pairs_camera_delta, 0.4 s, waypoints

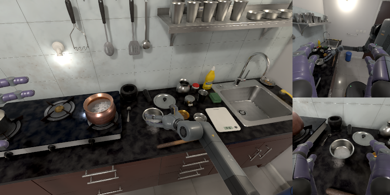R 87 98 863, -38 -17 91, 90 -28 32, 151, tips 22 -91 174, 22 92 174, -22 91 174, -22 -91 174. L -315 24 337, 96 -10 27, 27 61 -74, 151, tips 22 88 176, 22 -88 176, -22 -88 176, -22 88 176. Camera 826, 0 -75 -66

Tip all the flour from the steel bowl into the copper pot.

done
